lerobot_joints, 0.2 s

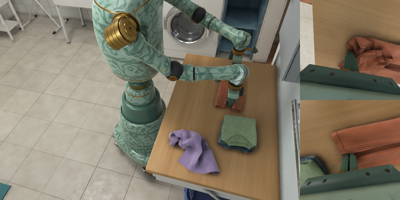R joints 39 -17 0 61 126 119 148, 527 -100 814, -1 0 -100, 0 100 0, 2. L joints 51 18 -53 66 77 -107 69, 531 175 814, 0 2 -100, 0 -100 -2, 0. Torso joints 374. Base. Camera 438 -1022 1790, -24 64 -73, 96 28 -6
{"right_j1.pos": 39.3, "right_j2.pos": -17.3, "right_j3.pos": 0.2, "right_j4.pos": 60.6, "right_j5.pos": 125.5, "right_j6.pos": 118.6, "right_j7.pos": 148.2, "right_grip.pos": 2, "left_j1.pos": 50.7, "left_j2.pos": 18.0, "left_j3.pos": -52.6, "left_j4.pos": 66.0, "left_j5.pos": 77.3, "left_j6.pos": -107.5, "left_j7.pos": 68.5, "left_grip.pos": 0, "t1.pos": 373.5, "forward.pos": 0.0, "left.pos": 0.0, "turn_left.pos": 0.0}

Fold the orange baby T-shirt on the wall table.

{"right_j1.pos": 39.3, "right_j2.pos": -17.3, "right_j3.pos": 0.4, "right_j4.pos": 60.1, "right_j5.pos": 125.7, "right_j6.pos": 118.1, "right_j7.pos": 148.4, "right_grip.pos": 4, "left_j1.pos": 50.3, "left_j2.pos": 19.0, "left_j3.pos": -52.3, "left_j4.pos": 66.3, "left_j5.pos": 77.3, "left_j6.pos": -107.2, "left_j7.pos": 67.7, "left_grip.pos": 0, "t1.pos": 373.3, "forward.pos": 0.0, "left.pos": 0.1, "turn_left.pos": 0.0}
